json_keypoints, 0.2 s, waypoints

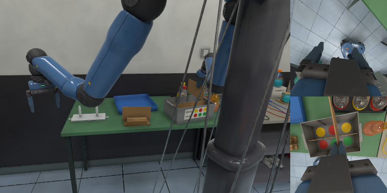R 487 -553 242, 36 -8 -93, -22 -97 0, 6. L 551 422 276, 0 0 -100, 0 -100 0, 94. Base. Camera -356 512 636, 76 -54 -35, -57 -82 3
{"right": {"points": [443.5, -543.5, 353.7, 489.4, -540.3, 242.2, 483.6, -565.4, 242.0]}, "left": {"points": [550.9, 422.5, 395.6, 550.9, 365.5, 275.6, 550.9, 479.5, 275.6]}, "base": [0.0, 0.0, 0.000]}

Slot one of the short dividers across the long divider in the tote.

{"right": {"points": [434.4, -543.8, 335.8, 483.9, -546.8, 226.1, 478.9, -566.3, 226.2]}, "left": {"points": [550.8, 422.5, 395.7, 550.8, 365.6, 275.6, 550.8, 479.6, 275.7]}, "base": [0.0, 0.1, 0.000]}
